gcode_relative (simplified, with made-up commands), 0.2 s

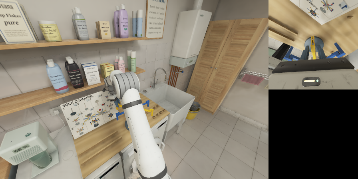R 650 -11 1113, -12 -17 -98, 80 -60 0, 28. Base. Camera 7 115 1658, 78 -34 -52, -40 -92 0

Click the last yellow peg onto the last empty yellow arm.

G91 G1 X0.6 Y0.0 Z18.5 A0.0 B0.0 C0.0 S34.4
